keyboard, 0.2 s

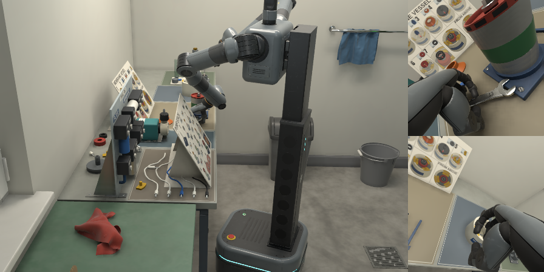R 60 727 2623, 0 100 0, -93 0 37, 7, tips 17 30 108, 25 63 109, 6 44 75, -13 40 67. L -28 948 2273, -4 100 2, 96 4 -27, 7, tips 17 -30 108, 25 -62 109, 6 -44 74, -13 -40 66. Base. Camera 949, 1 41 91, 100 -1 0

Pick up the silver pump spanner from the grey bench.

L> r1 s1 x4 index 0 4 0
